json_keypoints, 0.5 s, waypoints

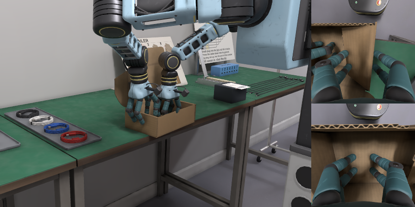R 466 -25 18, -2 0 -100, -7 100 0, 30, tips 19 -23 131, 19 23 131, -19 23 131, -19 -22 131. L 460 110 56, 2 -20 -98, -7 98 -20, 54, tips 18 30 131, 19 -40 131, -19 -36 132, -19 30 131. Base. Camera -353 907 426, 66 -70 -27, -72 -70 3
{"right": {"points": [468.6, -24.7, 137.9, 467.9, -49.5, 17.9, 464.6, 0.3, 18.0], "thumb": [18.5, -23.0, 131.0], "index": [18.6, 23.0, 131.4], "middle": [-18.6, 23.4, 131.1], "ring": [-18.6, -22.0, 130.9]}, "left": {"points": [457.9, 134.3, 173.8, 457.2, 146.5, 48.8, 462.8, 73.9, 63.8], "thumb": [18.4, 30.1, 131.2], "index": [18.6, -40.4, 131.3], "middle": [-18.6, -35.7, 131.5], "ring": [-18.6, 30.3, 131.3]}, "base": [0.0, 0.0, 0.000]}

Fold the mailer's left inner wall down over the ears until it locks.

{"right": {"points": [470.6, -24.4, 127.4, 467.1, -50.0, 7.5, 463.6, 0.6, 7.5], "thumb": [18.5, -23.1, 131.1], "index": [18.6, 23.3, 131.6], "middle": [-18.6, 32.1, 133.9], "ring": [-18.6, -22.1, 132.2]}, "left": {"points": [460.0, 121.6, 153.2, 458.7, 140.6, 31.6, 463.4, 85.5, 35.6], "thumb": [18.4, 22.9, 129.7], "index": [18.6, -27.8, 130.3], "middle": [-18.6, -23.7, 129.4], "ring": [-18.6, 19.4, 129.3]}, "base": [-0.3, 0.0, 0.000]}
